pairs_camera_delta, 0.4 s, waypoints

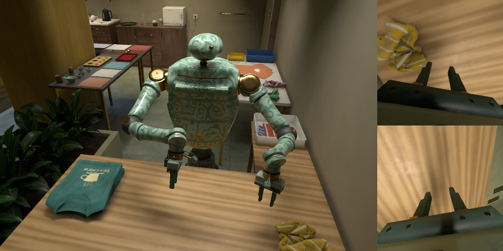R -68 255 1139, -9 96 25, -15 24 -96, 44. L 333 324 1110, -4 92 38, -78 -26 57, 41. Base. Camera 1801, 0 -86 -51

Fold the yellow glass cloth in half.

R: position x=+0 y=+0 z=+0 | L: position x=+81 y=+47 z=+11 rotation rx=+4.2 ry=-21.9 rz=-12.3 | base forward=+0 left=+0 turn_left=+0.0
